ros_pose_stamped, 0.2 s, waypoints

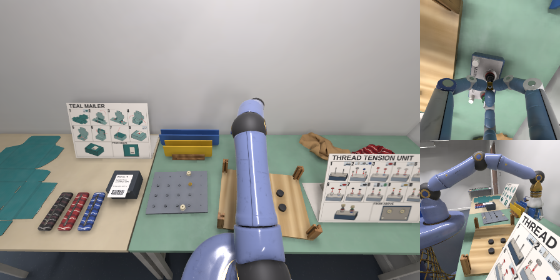R 599 -274 88, -1 -1 -100, 79 -61 -1, 12, tips 0 -14 132, 12 7 132, -12 6 132. Base. Camera 18 126 790, 69 -22 -69, -31 -95 0
pose: {position: {x: 0.5994, y: -0.2738, z: 0.0882}, orientation: {x: 0.898, y: 0.440, z: -0.007, w: 0.000}}
gripper: {position: 0.0118}
thumb: {thumb_x: 0.0000, thumb_y: -0.0143, thumb_z: 0.1323}
index: {index_x: 0.0125, index_y: 0.0067, index_z: 0.1322}
middle: {middle_x: -0.0115, middle_y: 0.0064, middle_z: 0.1323}
base: {forward: 0.0000, left: 0.0000, turn_left: 0.000}

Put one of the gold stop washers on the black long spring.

pose: {position: {x: 0.5995, y: -0.2738, z: 0.0820}, orientation: {x: 0.898, y: 0.440, z: -0.007, w: 0.000}}
gripper: {position: 0.0000}
thumb: {thumb_x: 0.0000, thumb_y: -0.0120, thumb_z: 0.1309}
index: {index_x: 0.0084, index_y: 0.0050, index_z: 0.1300}
middle: {middle_x: -0.0076, middle_y: 0.0044, middle_z: 0.1295}
